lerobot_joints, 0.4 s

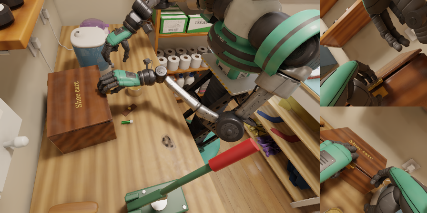R joints 63 56 -62 123 43 -76 58, 486 -143 185, 9 3 -100, 99 10 9, 48, tips 15 16 124, 23 78 125, 7 78 125, -10 40 66, -21 39 60. L joints 26 13 -53 102 -46 -57 68, 552 -31 137, 73 -4 -68, -68 4 -73, 37, tips 15 -21 124, 21 -72 126, 4 -74 126, -13 -73 122, -27 -75 109. Torso joints 322. Base. Camera 546 459 614, -28 -57 -78, -94 33 10
{"right_j1.pos": 62.9, "right_j2.pos": 55.7, "right_j3.pos": -62.1, "right_j4.pos": 123.4, "right_j5.pos": 43.0, "right_j6.pos": -76.1, "right_j7.pos": 57.9, "right_grip.pos": 50, "right_thumb_x.pos": 14.8, "right_thumb_y.pos": 15.7, "right_thumb_z.pos": 124.3, "right_index_x.pos": 23.4, "right_index_y.pos": 78.4, "right_index_z.pos": 125.2, "right_middle_x.pos": 6.6, "right_middle_y.pos": 78.1, "right_middle_z.pos": 125.3, "right_ring_x.pos": -9.9, "right_ring_y.pos": 39.8, "right_ring_z.pos": 66.3, "right_little_x.pos": -21.4, "right_little_y.pos": 39.0, "right_little_z.pos": 59.5, "left_j1.pos": 25.8, "left_j2.pos": 12.7, "left_j3.pos": -53.4, "left_j4.pos": 102.2, "left_j5.pos": -46.0, "left_j6.pos": -57.1, "left_j7.pos": 67.9, "left_grip.pos": 38, "left_thumb_x.pos": 14.8, "left_thumb_y.pos": -21.3, "left_thumb_z.pos": 123.9, "left_index_x.pos": 21.1, "left_index_y.pos": -72.5, "left_index_z.pos": 125.6, "left_middle_x.pos": 4.0, "left_middle_y.pos": -73.9, "left_middle_z.pos": 125.9, "left_ring_x.pos": -12.6, "left_ring_y.pos": -72.7, "left_ring_z.pos": 121.8, "left_little_x.pos": -27.2, "left_little_y.pos": -75.1, "left_little_z.pos": 109.3, "t1.pos": 322.4, "forward.pos": 0.0, "left.pos": 0.0, "turn_left.pos": 0.0}

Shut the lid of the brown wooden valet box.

{"right_j1.pos": 63.0, "right_j2.pos": 55.6, "right_j3.pos": -62.1, "right_j4.pos": 123.2, "right_j5.pos": 43.0, "right_j6.pos": -76.1, "right_j7.pos": 57.7, "right_grip.pos": 50, "right_thumb_x.pos": 14.9, "right_thumb_y.pos": 15.9, "right_thumb_z.pos": 124.3, "right_index_x.pos": 23.3, "right_index_y.pos": 78.5, "right_index_z.pos": 125.1, "right_middle_x.pos": 6.6, "right_middle_y.pos": 77.7, "right_middle_z.pos": 125.2, "right_ring_x.pos": -9.9, "right_ring_y.pos": 39.9, "right_ring_z.pos": 65.9, "right_little_x.pos": -21.0, "right_little_y.pos": 39.1, "right_little_z.pos": 59.7, "left_j1.pos": 25.4, "left_j2.pos": 12.7, "left_j3.pos": -53.5, "left_j4.pos": 100.6, "left_j5.pos": -46.2, "left_j6.pos": -56.2, "left_j7.pos": 68.9, "left_grip.pos": 23, "left_thumb_x.pos": 14.9, "left_thumb_y.pos": -21.2, "left_thumb_z.pos": 123.9, "left_index_x.pos": 21.1, "left_index_y.pos": -69.9, "left_index_z.pos": 125.2, "left_middle_x.pos": 4.1, "left_middle_y.pos": -67.6, "left_middle_z.pos": 124.0, "left_ring_x.pos": -12.6, "left_ring_y.pos": -72.7, "left_ring_z.pos": 121.8, "left_little_x.pos": -27.2, "left_little_y.pos": -74.7, "left_little_z.pos": 109.3, "t1.pos": 322.1, "forward.pos": -0.1, "left.pos": 0.0, "turn_left.pos": 0.0}
